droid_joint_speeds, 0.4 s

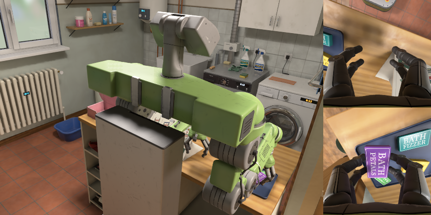R joints -1 -6 63 53 54 -140 -21, 528 -193 923, 1 0 -100, 25 97 1, 49, tips 18 -31 146, 18 35 147, -18 33 147, -18 -32 146. L joints -9 -24 85 49 56 -141 -8, 475 132 951, 1 -1 -100, -30 95 -2, 67, tips 18 42 147, 18 -42 147, -18 -42 146, -18 42 147. Torso joints 748. Base. Camera -541 -412 1739, 71 56 -43, 63 -78 4

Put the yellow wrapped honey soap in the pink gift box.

[0.03, -0.92, 0.62, 0.48, 0.35, -0.46, -0.12, 0.73, 0.000, 0.000, 0.000, 0.000, 0.000, 0.000, 0.000, 0.000, 0.000, 0.000, 0.000, 0.000, -0.41, 1.01, -0.57, -0.70, -0.39, 0.56, 1.02, 0.45, 0.000, 0.002, 0.000, 0.000, -0.003, 0.000, 0.000, -0.003, 0.000, 0.000, 0.005, 0.000, 0.008, 0.000, 0.000, 0.000]
